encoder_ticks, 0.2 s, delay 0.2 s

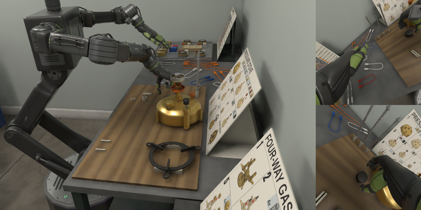R joints 90 39 -109 107 45 -64 86, 522 -137 63, 0 0 -100, 100 -3 0, 65, tips 15 7 124, 24 87 125, 7 87 125, -10 40 66, -21 39 59. L joints 79 49 -71 126 59 -87 62, 440 141 185, -4 1 -100, -98 20 4, 30, tips 55 -104 74, 27 -144 97, 5 -153 102, -18 -145 97, -40 -123 85. Torso joints 380. Base. Camera 492 -1297 601, -2 89 -46, 100 -1 -5
3071,2487,810,3267,2561,1314,3026,65,15,7,124,24,87,125,7,87,125,-10,40,66,-21,39,59,2947,2608,1236,3487,2723,1062,2756,30,55,-104,74,27,-144,97,5,-153,102,-18,-145,97,-40,-123,85,380,0,0,2048

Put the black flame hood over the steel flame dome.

3034,2480,803,3246,2523,1333,3040,50,15,14,124,24,82,125,7,82,125,-11,40,66,-21,38,59,2947,2608,1236,3487,2723,1062,2756,30,55,-104,74,27,-143,97,4,-152,103,-18,-145,97,-40,-123,85,380,0,0,2048
